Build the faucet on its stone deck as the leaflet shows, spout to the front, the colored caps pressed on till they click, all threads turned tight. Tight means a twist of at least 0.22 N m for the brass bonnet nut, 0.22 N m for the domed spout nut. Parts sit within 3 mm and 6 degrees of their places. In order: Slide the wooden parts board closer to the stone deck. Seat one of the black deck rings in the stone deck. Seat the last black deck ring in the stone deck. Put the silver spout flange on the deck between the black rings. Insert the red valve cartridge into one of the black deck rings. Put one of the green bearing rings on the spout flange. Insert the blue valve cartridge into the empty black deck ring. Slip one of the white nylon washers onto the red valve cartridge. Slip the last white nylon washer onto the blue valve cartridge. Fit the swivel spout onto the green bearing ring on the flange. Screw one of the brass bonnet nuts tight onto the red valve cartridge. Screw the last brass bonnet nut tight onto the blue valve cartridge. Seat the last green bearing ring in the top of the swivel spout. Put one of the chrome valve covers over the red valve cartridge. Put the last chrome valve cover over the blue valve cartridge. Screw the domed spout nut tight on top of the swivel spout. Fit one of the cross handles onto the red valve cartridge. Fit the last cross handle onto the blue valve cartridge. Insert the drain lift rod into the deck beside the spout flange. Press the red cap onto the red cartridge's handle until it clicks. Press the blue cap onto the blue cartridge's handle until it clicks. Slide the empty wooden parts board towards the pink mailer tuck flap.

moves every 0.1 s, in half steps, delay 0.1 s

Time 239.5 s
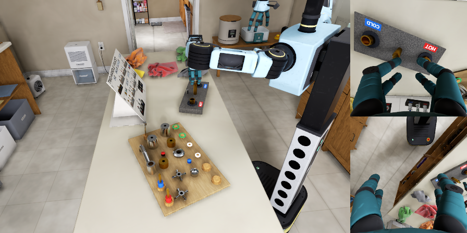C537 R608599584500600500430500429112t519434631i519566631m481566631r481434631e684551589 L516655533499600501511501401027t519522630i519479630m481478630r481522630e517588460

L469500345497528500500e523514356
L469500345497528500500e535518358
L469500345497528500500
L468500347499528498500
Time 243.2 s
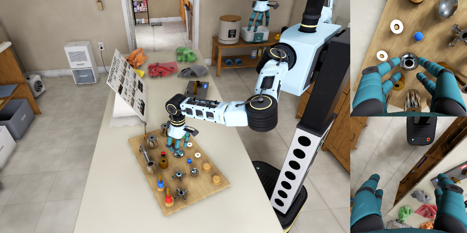C537 R608599584500600500430500429112t519434631i519566631m481566631r481434631e684551589 L493677430500600500448500415034t519525631i519475631m481476631r481525631e559607394

L504520499
hold
hold
Lt500495500i500505500m500505500r500495500
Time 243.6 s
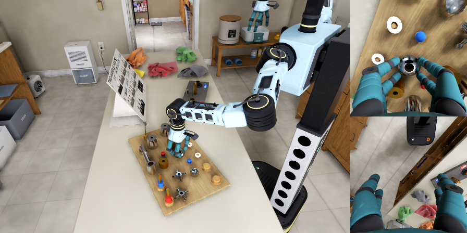C537 R608599584500600500430500429112t519434631i519566631m481566631r481434631e684551589 L493683430500600500448500415034t519525631i519475631m481476631r481525631e558607394

hold
Lt500494500i500505500m500505500r500495500
Lt500494500i500505500m500505500r500495500
Lt500494500i500505500m500505500r500495500
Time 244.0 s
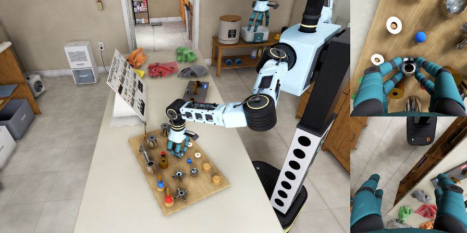C537 R608599584500600500430500429112t519434631i519566631m481566631r481434631e684551589 L493683430500600500448500415026t519521631i519479631m481479631r481522631e558607394

Lt500499500i500505500m500500501r500495500
Lt499497499i500503499m500503499r500498499
Lt499494497i500508497m500509497r500493497
Lt500491496i500512495m500513495r500488495
Lt500491497
hold
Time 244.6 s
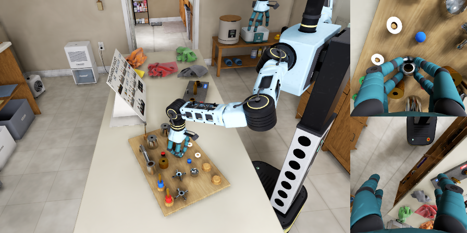C537 R608599584500600500430500429112t519434631i519566631m481566631r481434631e684551589 L493683430500600500448500415020t519517631i519482631m481481631r481519631e558607394

hold
L504472505
L504448515
L512428542e500500500
L519426575500498500500e487502506
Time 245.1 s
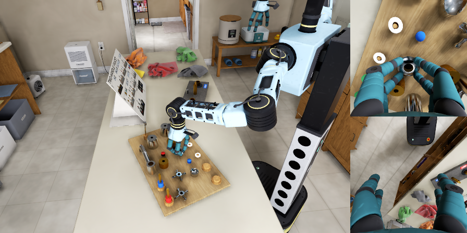C537 R608599584500600500430500429112t519434631i519566631m481566631r481434631e684551589 L493680430500600500448500415020t520517631i519481631m481481631r481519631e558607394

L528436607
L531448628500496500500
L536458639
L537464644502496499500
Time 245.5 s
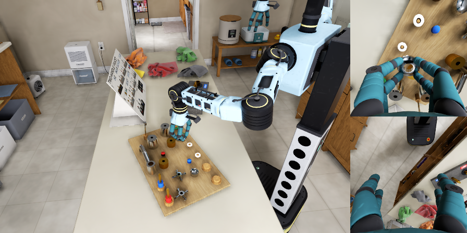C537 R608599584500600500430500429112t519434631i519566631m481566631r481434631e684551589 L496670444500600500449500414020t520517631i519481631m481481631r481519631e555606396

L538466645502496499500
L537466647502496499500
L538466648502496499500
L538466648502496499500
